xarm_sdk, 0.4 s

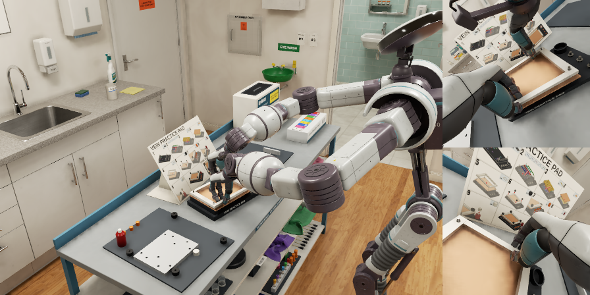R 756 278 78, -2 0 -100, 97 -26 -2, 9, tips 22 42 153, 30 71 155, 6 72 154. L 640 431 79, 0 1 -100, -97 25 0, 9, tips 22 -44 153, 34 -73 154, 9 -73 154. Base. Camera -117 1633 1023, 48 -76 -44, -85 -52 -3
right.set_servo_cartesian([756.2, 277.6, 78.0, -178.9, 0.6, 75.1])
right.set_gripper_position(63)
right.move_thumb(21.6, 42.3, 152.8)
right.move_index(29.8, 71.2, 154.5)
right.move_middle(6.1, 71.7, 154.2)
left.set_servo_cartesian([639.8, 430.6, 78.9, 179.8, 0.4, -104.4])
left.set_gripper_position(63)
left.move_thumb(22.1, -44.0, 153.5)
left.move_index(34.0, -73.0, 154.5)
left.move_middle(9.2, -73.5, 154.1)
base.move(0.0, 0.0, 0.0)

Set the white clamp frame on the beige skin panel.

right.set_servo_cartesian([755.9, 277.6, 73.4, -179.0, 0.6, 75.1])
right.set_gripper_position(78)
right.move_thumb(21.5, 40.7, 152.6)
right.move_index(29.9, 72.1, 154.5)
right.move_middle(6.0, 72.7, 154.1)
left.set_servo_cartesian([639.8, 430.6, 74.9, 179.9, 0.4, -104.4])
left.set_gripper_position(80)
left.move_thumb(22.1, -42.9, 153.5)
left.move_index(34.1, -74.0, 154.6)
left.move_middle(9.1, -74.6, 154.2)
